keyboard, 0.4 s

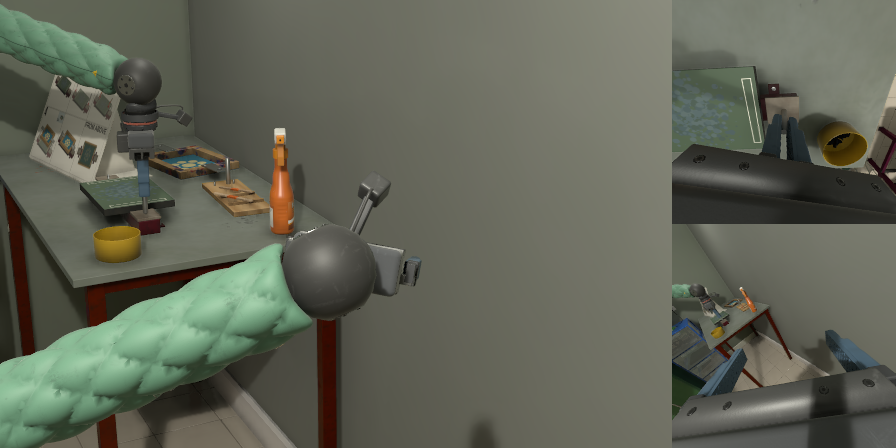R 25 396 1085, 16 27 95, 97 13 -20, 110. L -372 554 1900, -1 100 0, 18 0 -98, 9. Base. Camera 639, 0 31 95, 100 1 0

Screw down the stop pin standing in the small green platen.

L> w1 e47 x9
